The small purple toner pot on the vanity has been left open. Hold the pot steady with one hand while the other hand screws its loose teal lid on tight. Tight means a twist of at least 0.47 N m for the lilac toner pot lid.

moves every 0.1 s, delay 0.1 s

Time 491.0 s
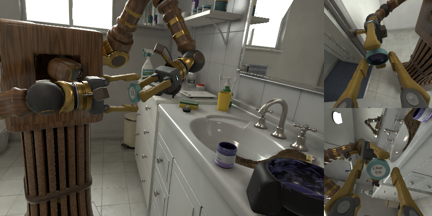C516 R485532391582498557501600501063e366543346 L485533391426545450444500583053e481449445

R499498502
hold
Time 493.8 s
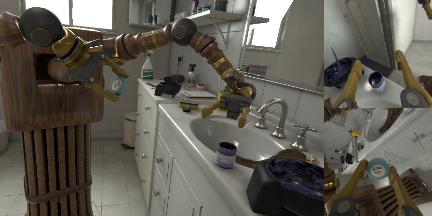C516 R475528387555559559478579442053e369508341 L545543378446517418416500555084e516484451

R495494501490495506500 L510530496
R496496501493497504500 L502520499
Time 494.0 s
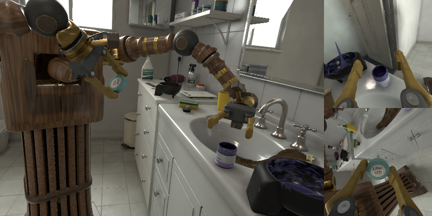C516 R474527387550565556476573436053e371503341 L548549376449514415415500552084e519493451

L499510501
hold
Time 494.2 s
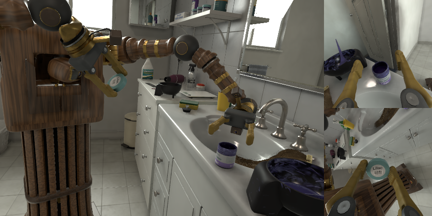C516 R473527387548568555476570433053e373501342 L549552376450513415414500551084e519498451

hold
hold
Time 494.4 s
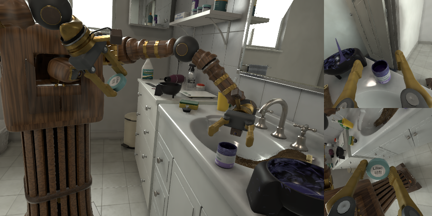C516 R473527387547569555476570433053e373500342 L549553376450513414414500551084e520498451

hold
hold
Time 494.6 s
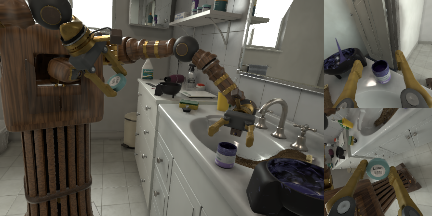C516 R473527387547569555476570433053e373500342 L549553376450513414414500550084e520499451

L497498501
hold
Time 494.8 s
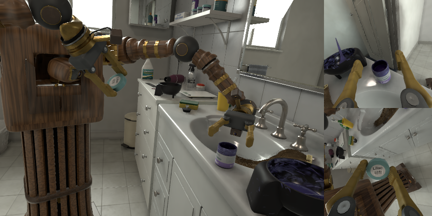C516 R473527387547569555476570433053e373500342 L549553376450513414414500550084e520499451

hold
L497505500
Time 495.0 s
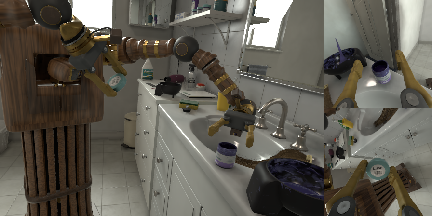C516 R473527387547569555476570433053e373500342 L549553376450513414414500550084e520498451

L496512498
L494523496501501499500
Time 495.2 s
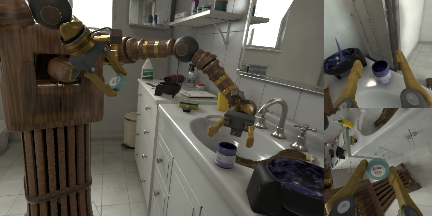C516 R473527387547569555476570433053e373500342 L549553375450513414414500550084e520499451

L493530494
L492531494
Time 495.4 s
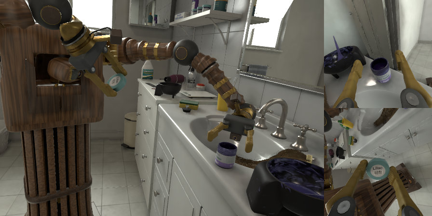C516 R473527387547569555476570433053e373500342 L549557374450514415414500551084e520502450

L492528495
L493520496
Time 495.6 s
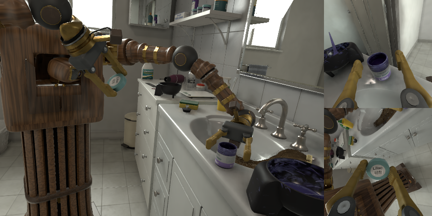C516 R473527387547569555476570433053e373500342 L548563373449514415414500551084e519507449

L493514498
hold
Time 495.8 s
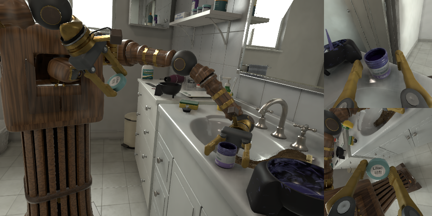C516 R473527387547569555476570433053e373500342 L547566372449514415414500551084e519511448

hold
hold
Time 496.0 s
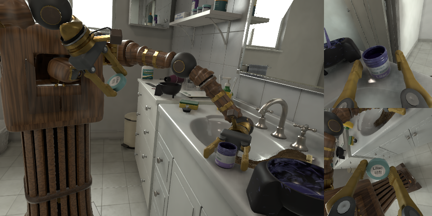C516 R473527387547569555476570433053e373500342 L547568371449514415414500551084e519513448

L496499503500500500460
L496498503500500500460
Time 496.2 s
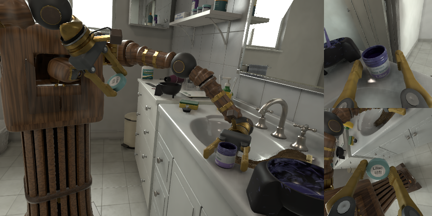C516 R473527387547569555476570433053e373500342 L547568371449514415414500551084e519513448

L496498503500500500460
L496497503500500500465
